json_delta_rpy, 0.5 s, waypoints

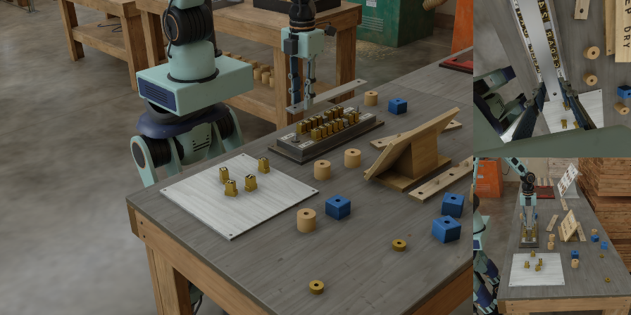R 344 122 143, 1 -3 -100, 100 0 1, 33. Base. Camera 1311 -836 704, -70 53 -47, 63 77 -7

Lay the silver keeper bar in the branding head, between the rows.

{"arm": {"position": {"x": -3.0, "y": 4.4, "z": -53.6}, "rotation": {"roll": 0.8, "pitch": 0.1, "yaw": 0.1}, "grip": 0.00}, "base": {"forward": 0.2, "left": 0.3, "turn_left": 0.0}}
